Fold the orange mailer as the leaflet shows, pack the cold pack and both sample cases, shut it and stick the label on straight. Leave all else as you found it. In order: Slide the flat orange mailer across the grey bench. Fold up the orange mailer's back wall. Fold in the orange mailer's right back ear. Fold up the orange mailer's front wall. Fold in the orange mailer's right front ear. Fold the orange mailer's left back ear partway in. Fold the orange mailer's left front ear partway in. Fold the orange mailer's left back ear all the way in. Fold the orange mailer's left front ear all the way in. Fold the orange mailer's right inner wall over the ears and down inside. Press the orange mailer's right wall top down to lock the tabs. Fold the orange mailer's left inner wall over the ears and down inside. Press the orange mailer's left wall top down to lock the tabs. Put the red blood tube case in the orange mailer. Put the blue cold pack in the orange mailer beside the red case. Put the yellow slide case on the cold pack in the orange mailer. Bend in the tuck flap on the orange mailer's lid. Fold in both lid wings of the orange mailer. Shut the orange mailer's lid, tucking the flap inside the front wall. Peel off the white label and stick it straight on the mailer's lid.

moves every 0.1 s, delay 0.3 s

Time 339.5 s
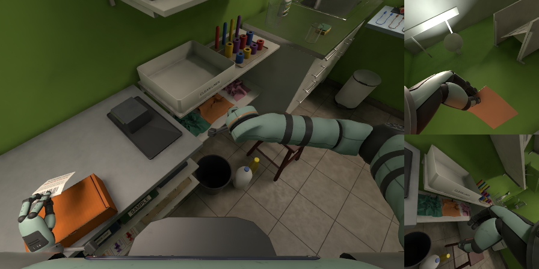C555 R522623348501599514509486599036t513515605i518563605m503564605e593579300 L401612284462526589521596481000t514466604i521459605m505456604e376580204 E500554

L510499514500504500500 B498502520
L510499514500504500500 B498502520
L510498515500505500500 B497502520
L511498515500505500500 B497501521
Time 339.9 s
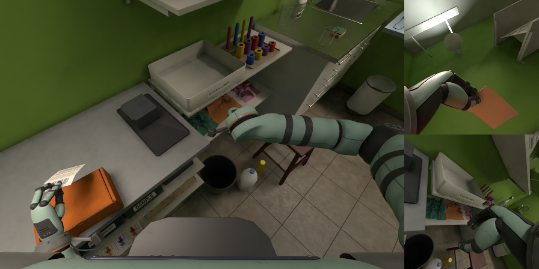C555 R522623348501599514509486599036t513515605i518563605m503564605e593579300 L405613291468526591520596480000t514466604i521459605m505456604e375582209 E500554

L512498514500504500500 B497501522
L513498514500505500500 B498502523
L513498515499505500500 B498502523
L512499516499505500500 B497502523
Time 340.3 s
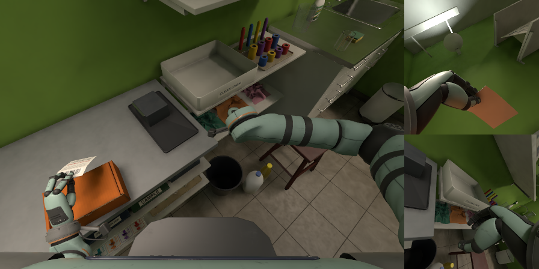C555 R522623347502599514509486599036t513515605i518563605m503564605e593579300 L410613298474526593519596479000t514466604i521459605m505456604e375585215 E500554

L513499516500505500500 B497502523
L514498514500505500500 B497502523
L515498514500505500500t504484493i495512494 B497502524
L515498514500505500500 B497502524
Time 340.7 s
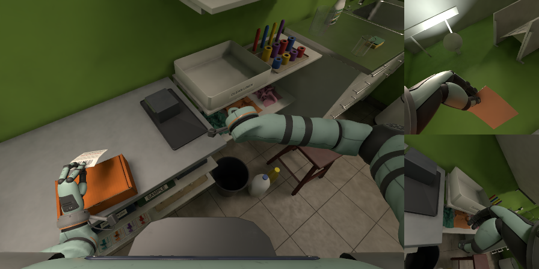C555 R522624347501599514509486599036t513515605i518563605m503564605e593579300 L415613305480526594517596477000t514466604i521459605m505456604e374588221 E500554

L515498515500505500500e500505518 B497502524
L515498515500505500500 B497502524
L516498514500505501500 B497502525
L517499514500506500500 B497503525
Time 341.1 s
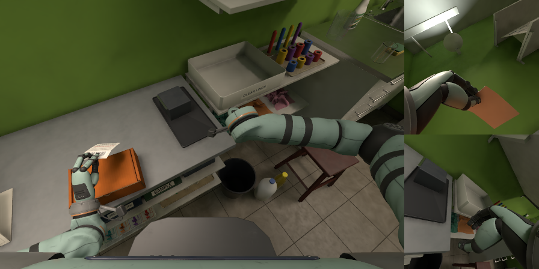C555 R522623347501599514509486599036t513515605i518563605m503564605e592579301 L421613311486526596516596476000t515466604i521459605m505456604e376592226 E500554

L517498513500506500500 B497503525
L516498513500505500500 B497502524
L516498513500505500500 B497502524
L518498512500505500500 B497502525
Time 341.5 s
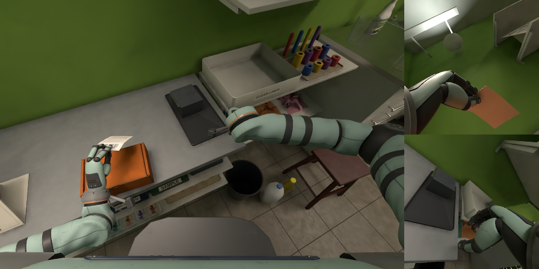C555 R522623347501599514509486599036t513515605i518563605m503564605e593579300 L429613319495526597513596475000t515466604i521459605m505456604e377594234 E500554

L518498512500505500500 B497502525
L517498511500505500500 B497502524
L518498511500505500500 B497502524
L518498511500505500500 B497502524
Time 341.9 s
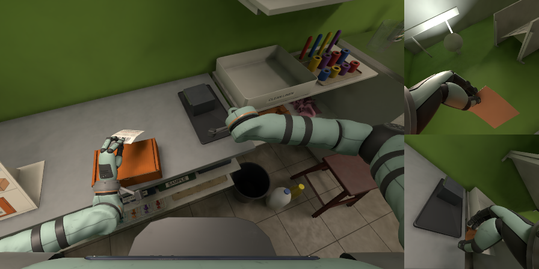C555 R522623347501599514509486599036t513515605i518563605m503564605e593579300 L436613325502526597511596474000t515466604i521459605m505456604e379598241 E500554

L517499510500505500500i495513494 B497502524
L517499509500505500500 B497502523
L518498509499505500500e504501517 B498502523
L518498509499505500500t505484493i499513494m499505498 B498502523
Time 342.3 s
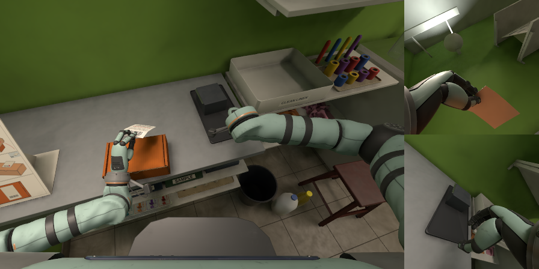C555 R522623347501599514509486599036t513515605i518563605m503564605e593579300 L444612331509525596510596474000t515466604i521459605m505456604e382600247 E500554

L517499509500505500500 B497502522
L517499508500505500500 B497502522
L517498507500505500500 B497502521
L517498506500504501500 B497502521
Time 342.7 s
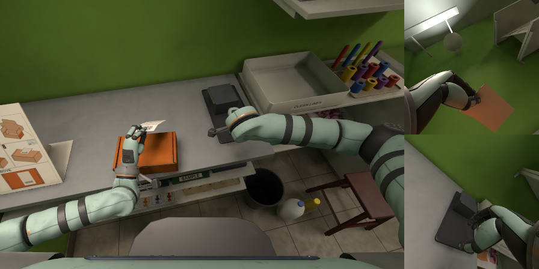C555 R522623347501599514509486599036t513515605i518563605m503564605e593579300 L452613335516526595508596473000t515466604i516458605m504458604e385602253 E500554

L516498506500504501500 B498501520
L516498506500504500500t503484493m501503498 B498501520
L516499507500504500500 B498502519
L516499506500504500500 B498502518
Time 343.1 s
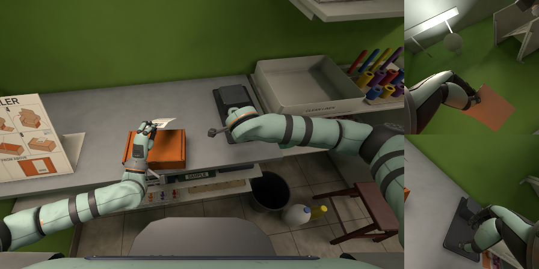C555 R522623347501599514509486599036t513515605i518563605m503564605e593579300 L460613339522526594505596472000t515466604i517458605m503458604e388603259 E500554

L514498505500504500500 B498501518
L514498504500504500500 B498501518
L514498503500504500500 B498502517
L513499503500503500500t502484493 B498502515
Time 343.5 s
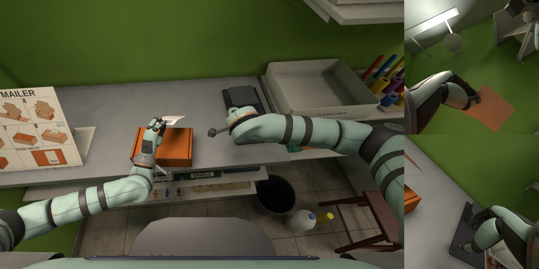C555 R522623347501599514509486599036t513515605i518563605m503564605e593579300 L467613342528526592504596472000t515465604i517458605m504458604e391604263 E500554

L512499504500503500500 B498501515
L512499503500503500500 B498501514
L512498502500503500500 B498501513
L511498502500503500500e504498510 B499501513
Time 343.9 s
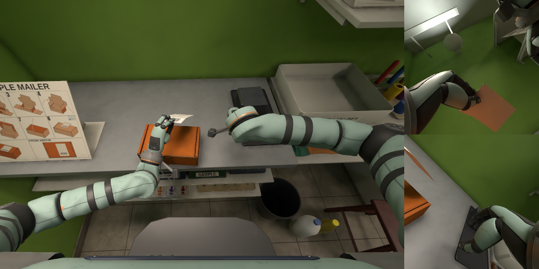C555 R522623347501599514509486599036t513515605i518563605m503564605e593579300 L473613344533526591502596472000t514465604i517458605m504458604e394605267 E500554

L510499502500502500500 B499501512
L509499502500502500500t501484493m500503498 B498501511
L508498501500502500500 B498501510
L508498500500502500500 B499501509
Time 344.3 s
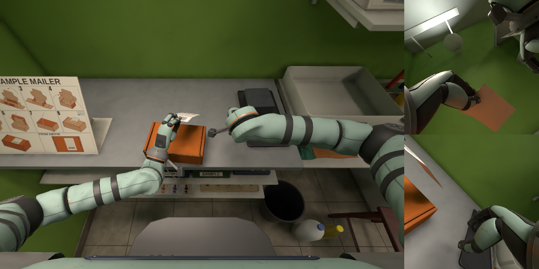C555 R522623347501599514509486599036t513515605i518563605m503564605e592579300 L477612345536526590501596472000t514465604i517458605m504458604e397605270 E500554

L507498501500502500500 B499501508
L506498501 B499501508
L506499501500501500500 B500500507
L505499500500502500500 B500500505
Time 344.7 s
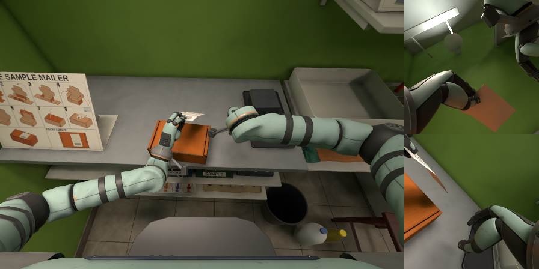C555 R522623347501599514509486599036t513515605i518563605m503564605e592579300 L482612347539526588501596472000t514465604i517458605m504457604e399606272 E500554

L504499500 B499500504
L503499500 B499501504
L502498499
Lt501485494 B500500502
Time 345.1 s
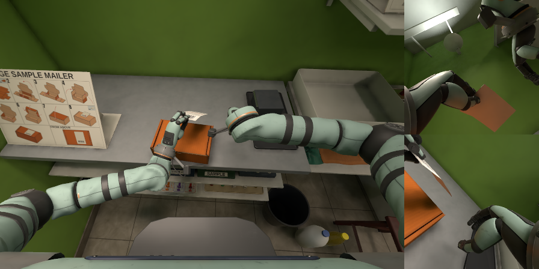C555 R522623347501599514509486599036t513515605i518563605m503564605e592579300 L484612347541526587500596472000t514465604i517458605m504457604e400606273 E500554

L500498499
hold
hold
hold
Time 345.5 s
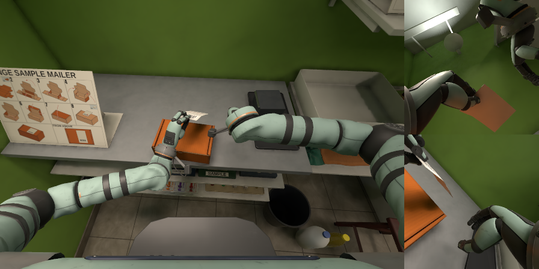C555 R522623347501599514509486599036t513515605i518563605m503564605e592579300 L485612347541526587500596472000t514465604i517458605m504457604e401606274 E500554

hold
R491498506496490498500 L499502496502496499500
R483498514491481497500 L499507494505491499500
R480497517490478497500 L500508494506490498500
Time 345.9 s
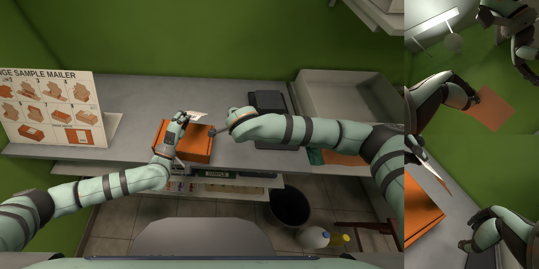C555 R522623347501599514509486599036t513515605i518563605m503564605e592579300 L485612347541526587500596472000t513465604i517458605m504457604e401606274 E500554

R480496517490477497500 L500508494505490498500
R480496516490476496500 L500508493505490499500t500485494m500503499
R479496516490476497500 L500508493506489499500
R480496516491477497500 L499508493506489498500
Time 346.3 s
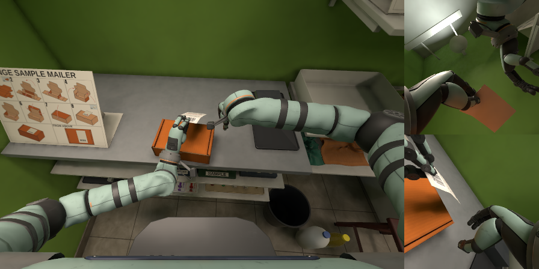C555 R515623353504600502481499598036t513515605i518563605m503564605e589574304 L484615346531519593505598479000t513465604i517458605m504457604e406611270 E500554

R480497516492478497500 L499507494505491498500
R480498515495478498500 L500504496503494499500
R481499514498478499500
R482500513502478501500
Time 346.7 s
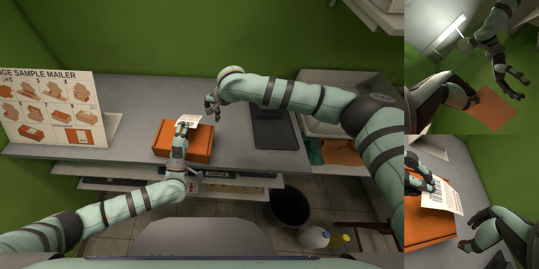C555 R506622360511599489449515584036t513515605i518563605m503564605e580568310 L484619343516510598510599488000t513465604i517458605m503457605e415617264 E500554

R482501512505478502500
R484501511509478503500
R485502510512479505500
R486503510513479506500
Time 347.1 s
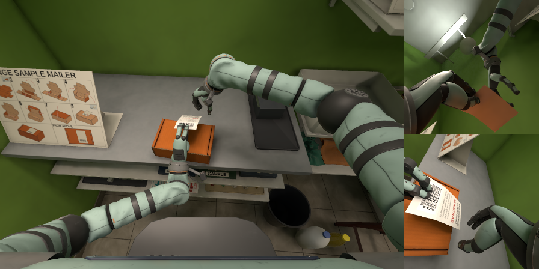C555 R497623367515598492424517563036t513515605i518563605m503564605e569568313 L484620343512508599511599490000t513465604i517458605m503457605e419619262 E500554

R487503509512480506500
R492502506508488504500
hold
hold
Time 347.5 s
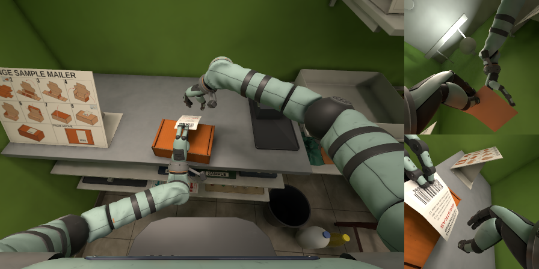C555 R490624372507599512407502536036t513515605i518563605m503564605e564573312 L484620343512508599511599490000t513465604i517458605m503457605e418619262 E500554

hold
hold
R500498498
L499499499
hold
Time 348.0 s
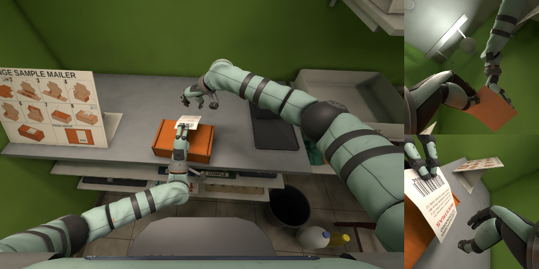C555 R489625374504598517405499530036t513515605i518563605m503564605e563575312 L484620343512508599511599490000t513465604i517458605m503457605e419619262 E500554

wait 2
L501502498495501503500
L502506498491502506500
R500498498 L502508498490503508500
L502508498490503507500
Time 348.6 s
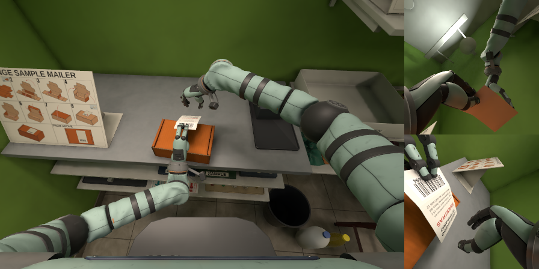C555 R489625374504598517405499530036t513515605i518563605m503564605e563575312 L483620343512508599511599490000t513465604i517458605m503457605e418618262 E500554

L500509497494501504500e494498501
L500511495498500502500
L500512495
R500499497 L500512495
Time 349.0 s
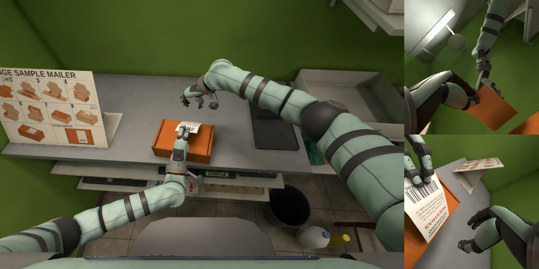C555 R488625374504598517405499530036t513515605i518563605m503564605e563575312 L484625342514524596501597475000t513465604i517458605m503457605e414618261 E500554

R498505487 L500510496
R496512476 L499509496
R495514472 L499509496t499485494m500504498
R496515474 L500508496
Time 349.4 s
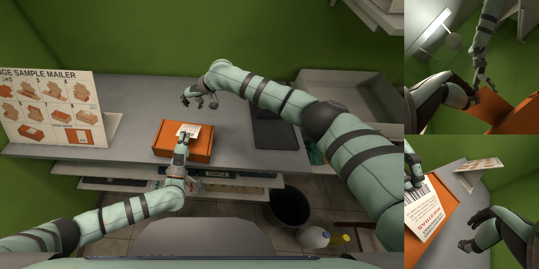C555 R488625373504598517405499530036t513515605i518563605m503564605e563575312 L484629341514526595499596474000t513465604i517458605m503457605e415618260 E500554

R498517483 L500504498
R499517492 L500501499
R499513497
R500509499
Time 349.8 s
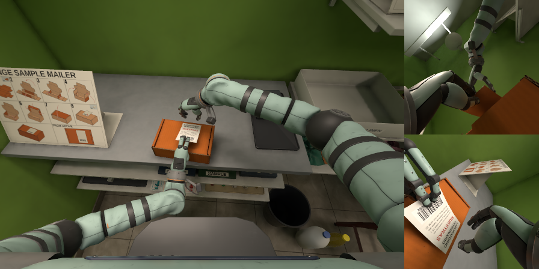C555 R486631363504598518405499530036t513515605i518563605m503564605e567580309 L484635339514526595499596474000t512465604i517458605m503456605e416619260 E500554

R500506499
R500505499
R501505499
R501505499
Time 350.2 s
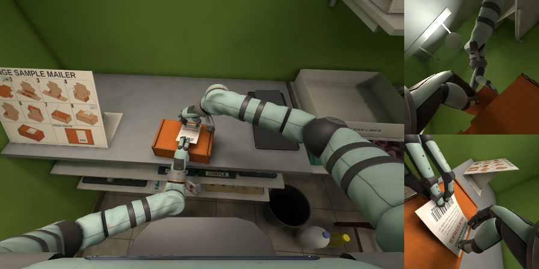C555 R486638361504598517405499530036t513515605i518563605m503564605e566583307 L483635339514526595499596473000t512465604i517458605m503456605e416619259 E500554

R501505499i500501500
R501505499
hold
hold
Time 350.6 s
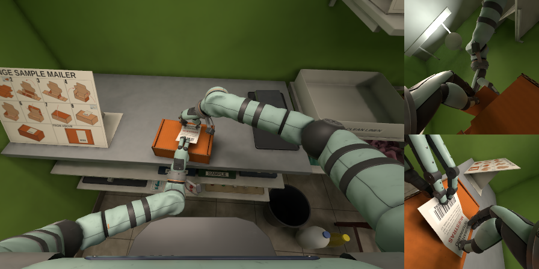C555 R486640361504598517405498530036t512515605i518563605m503564605e566584307 L483635339514526595499596473000t512466604i517458605m503457605e416619260 E500554

L500498499t500492497i500507497m500502499
Rt502501500i501502501 Lt500501500i500501500m500501500
L500497499i500499500m500499500
Lt500502500i500498500m500498500
L500497500t500502500i500495501m500497500
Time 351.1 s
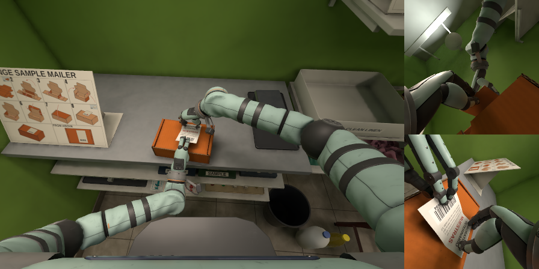C555 R486640362504598517405498530036t512515604i517563605m503564605e565584308 L483635340514526595499596473000t512466604i517458605m503456605e416619260 E500554

Rt502501500 Lt500502500i500495500m500496500
Lt501508499i500486499m500492500
Ri501503500 Lt501509499i500491499
Lt501509500i501491499
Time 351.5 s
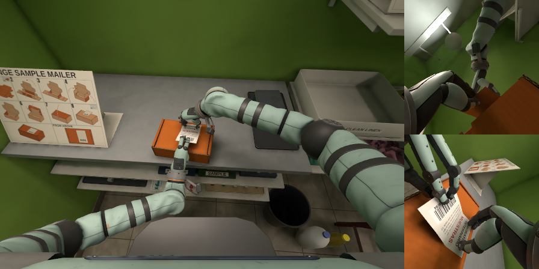C555 R486640362503598518405498530036t512515604i518563605m503564605e565584308 L483635340514526595499596473000t512469604i517458605m503455605e416619260 E500554

Lt502506500i501496500m500497500
Rt503501500 Lt502504500
Lt502502500
Lt502501501
